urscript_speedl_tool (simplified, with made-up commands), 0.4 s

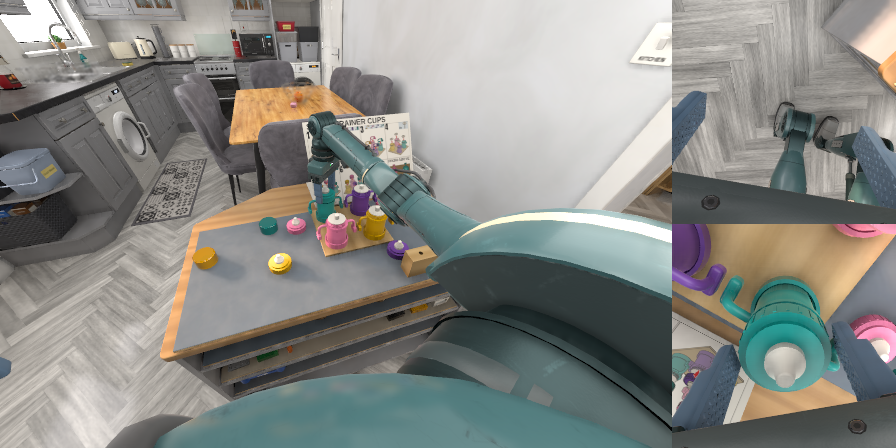R -33 398 604, 0 100 0, -45 0 -89, 70. L -460 313 49, 0 100 -1, 71 1 70, 110. Base. Head -38 41. Camera 512, 0 66 75, 100 0 0

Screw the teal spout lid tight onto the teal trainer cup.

right: speedl(in_tool([-0.001, 0.001, -0.023, -0.01, -0.02, -0.13]), a=5)
right: rq_move(85)
left: speedl(in_tool([0.000, 0.000, 0.000, 0.00, 0.00, 0.00]), a=5)
left: rq_move(0)
set_base([0.000, 0.000, 0.000])
set_head([0.00, 0.00])
